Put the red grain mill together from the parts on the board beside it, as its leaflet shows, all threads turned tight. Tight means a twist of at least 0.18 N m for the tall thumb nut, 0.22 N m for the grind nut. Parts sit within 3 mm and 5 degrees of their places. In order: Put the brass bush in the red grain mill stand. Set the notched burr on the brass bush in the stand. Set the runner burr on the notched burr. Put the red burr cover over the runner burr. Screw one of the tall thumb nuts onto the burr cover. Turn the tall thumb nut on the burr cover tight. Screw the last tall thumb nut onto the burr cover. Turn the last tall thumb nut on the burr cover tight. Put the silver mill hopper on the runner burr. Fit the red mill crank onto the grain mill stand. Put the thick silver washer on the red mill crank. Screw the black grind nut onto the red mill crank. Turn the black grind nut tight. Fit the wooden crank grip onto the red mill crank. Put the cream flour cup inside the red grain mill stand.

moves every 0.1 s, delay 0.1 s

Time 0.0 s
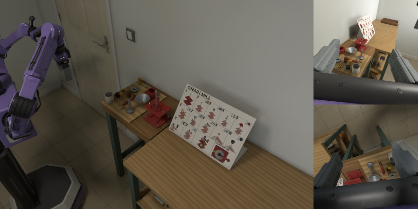C541 R386670502500600500442500581094e366659433 L344665593592507461460506408094e224708621

hold
R500498500 L500498500
R500494500e500494500 L500494500e500494500
R500487500e500487500 L500487500e500487500
R500480500e501480499 L500480500e500480500
R500473499e499474500 L500473500e500474500
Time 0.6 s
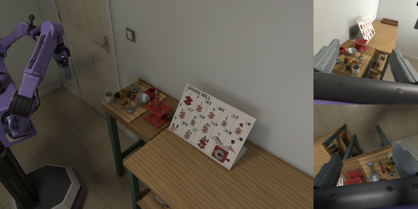C541 R386667502500600500442500581094e366658433 L344662593592507461460506408094e224706621

R500467499e495469502 L500467500e501469500
R500467500e495469502 L500467500e501469500
R499469500e497470501 L500469499e501471500
R500471500e499471500 L500472500e500472500
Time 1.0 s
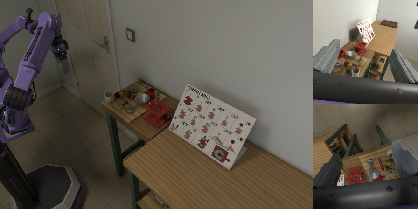C541 R386658501500600500442500581094e365649434 L344652593592507461460506408094e224697621

R500472500e500471500 L500472500e500472500
R500471500e500471500 L500471500e500471500
R500471500e500471500 L500471499e500471500
R500471500e500471500 L500470499e500471500
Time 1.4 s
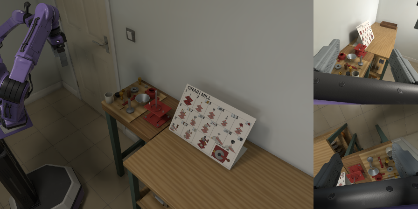C541 R386649502500600500442500581094e365640434 L344643593592507461460506408094e225688621

R500471500e500471500 L500471500e500471500
R500472500e500472500 L500471500e500472500
R500473500e500472500 L500473500e499473500
R500472500e500472500 L500472500e499473500
